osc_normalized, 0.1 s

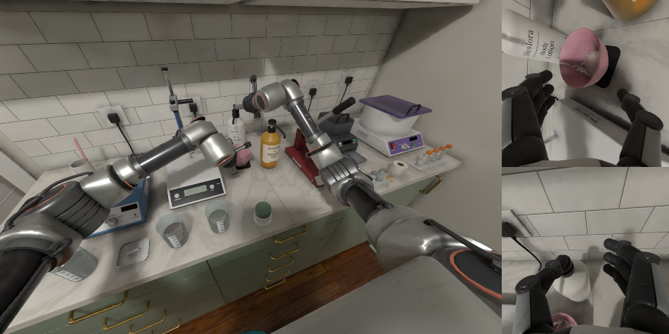R 835 -254 216, 90 9 -43, 9 -100 -2, 56, tips 0 -37 145, 23 36 146, 0 36 147, -23 36 147. L 670 -134 74, 68 -28 -68, -72 -11 -68, 100, tips 0 60 145, 23 -58 147, 0 -58 147, -23 -58 147. Camera 127 -28 505, 71 -25 -66, -34 -94 0

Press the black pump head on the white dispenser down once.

[0.000, 0.000, 0.000, 0.000, 0.000, 0.000, 0.11, 0.000, 0.000, 0.000, 0.000, 0.000, 0.000, 0.000, 0.000, 0.000, 0.000, 0.000, 0.000, 0.000, 0.000, 0.000, 0.000, 0.000, 0.000, -0.59, 0.000, 0.000, 0.000, 0.000, 0.000, 0.000, 0.000, 0.000, 0.000, 0.000, 0.000, 0.000]
